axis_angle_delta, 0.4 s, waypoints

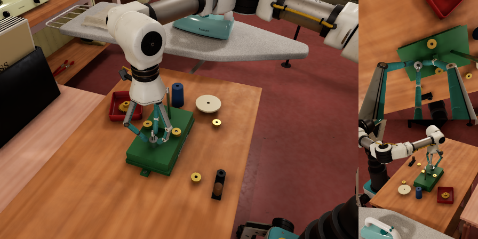R 556 45 81, 0 0 -100, -69 -73 0, 28, tips 0 -20 199, 17 10 199, -18 11 199. Camera 286 424 598, 32 -64 -70, -90 -44 -1

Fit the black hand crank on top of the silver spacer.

position: -3.5 -0.2 5.6; rotation: 0.06 0.03 -1.00 2.5; gripper: 3.6; thumb: 0.0 -0.4 0.1; index: 0.3 0.2 0.0; middle: -0.3 0.2 0.0
